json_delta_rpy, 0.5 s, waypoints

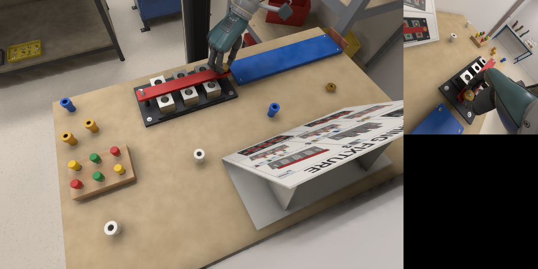R 514 -141 929, 1 1 -100, 30 -95 -1, 22, tips 14 28 124, 23 63 125, 6 65 125, -10 43 56, -22 42 51. Base. Camera 920 -376 1386, -43 17 -89, 37 93 0

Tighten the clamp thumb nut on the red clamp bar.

{"arm": {"position": {"x": 0.0, "y": -1.5, "z": 0.2}, "rotation": {"roll": -0.3, "pitch": 1.1, "yaw": -29.8}, "grip": 0.07, "thumb": {"thumb_x": 2.6, "thumb_y": 22.4, "thumb_z": -7.2}, "index": {"index_x": -1.0, "index_y": -7.2, "index_z": -2.2}, "middle": {"middle_x": -0.4, "middle_y": -11.2, "middle_z": -4.1}, "ring": {"ring_x": -0.3, "ring_y": -0.4, "ring_z": -0.5}, "little": {"little_x": 0.4, "little_y": 0.0, "little_z": 0.0}}, "base": {"forward": 0.1, "left": -0.2, "turn_left": 0.0}}
